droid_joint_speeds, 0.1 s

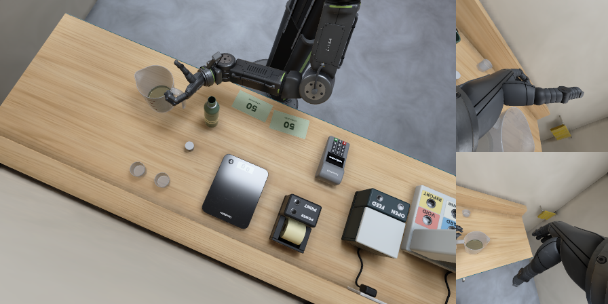R joints 151 15 -118 99 -69 67 -106, 474 1 556, 0 0 -100, 100 0 0, 81, tips 13 -10 103, 18 89 104, 3 90 105, -11 90 102, -24 88 86. L joints 11 38 -48 100 108 57 32, 549 206 212, 87 -44 23, -48 -87 12, 57, tips 77 1 82, 20 -68 88, 4 -71 93, -11 -66 89, -26 -58 77. Torso joints 938. Camera 574 638 994, -15 -21 -97, -93 37 6

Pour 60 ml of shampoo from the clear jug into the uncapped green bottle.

[0.00, 0.00, 0.00, 0.01, 0.00, 0.00, 0.01, 0.00, 0.000, 0.000, 0.000, 0.000, 0.000, 0.000, 0.000, 0.000, 0.000, 0.000, 0.000, 0.000, 0.000, 0.000, 0.000, 0.04, -0.22, -0.16, -0.64, -0.43, 0.03, 0.57, 0.29, 0.000, 0.000, 0.000, 0.000, 0.000, 0.000, 0.000, 0.000, 0.000, 0.000, 0.000, 0.000, 0.000, 0.000, 0.000, 0.002]
